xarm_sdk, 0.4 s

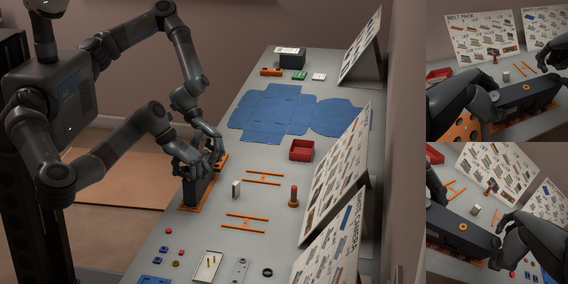R 511 -104 937, 0 -1 -100, 98 -18 0, 18, tips 17 23 107, 26 70 109, 6 44 74, -13 40 66. L 516 49 918, -1 -51 -86, -100 3 0, 34, tips 16 -19 123, 26 -70 124, 6 -70 124, -14 -43 56. Base. Camera 929 -1412 1789, -23 85 -47, 97 24 -3
right.set_servo_cartesian([510.8, -104.4, 937.0, -180.0, 0.3, 79.6])
right.set_gripper_position(160)
right.move_thumb(17.2, 22.5, 107.4)
right.move_index(26.1, 70.0, 109.4)
right.move_middle(5.6, 44.0, 74.4)
right.move_ring(-13.1, 40.4, 66.1)
left.set_servo_cartesian([516.0, 48.9, 917.7, -179.7, -30.5, -92.0])
left.set_gripper_position(299)
left.move_thumb(16.4, -19.4, 123.4)
left.move_index(25.6, -69.6, 124.3)
left.move_middle(5.6, -69.6, 124.1)
left.move_ring(-13.6, -43.0, 56.3)
base.move(0.0, 0.0, 0.0)

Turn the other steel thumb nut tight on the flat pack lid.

right.set_servo_cartesian([513.6, -103.5, 936.5, -179.9, 0.1, 126.4])
right.set_gripper_position(158)
right.move_thumb(17.1, 21.7, 107.6)
right.move_index(25.5, 70.2, 109.3)
right.move_middle(5.6, 44.1, 74.4)
right.move_ring(-13.2, 40.4, 66.2)
left.set_servo_cartesian([515.9, 48.8, 915.6, -179.7, -30.2, -92.0])
left.set_gripper_position(168)
left.move_thumb(19.4, -51.7, 114.3)
left.move_index(24.6, -54.6, 120.3)
left.move_middle(5.6, -52.7, 117.3)
left.move_ring(-13.4, -42.5, 56.6)
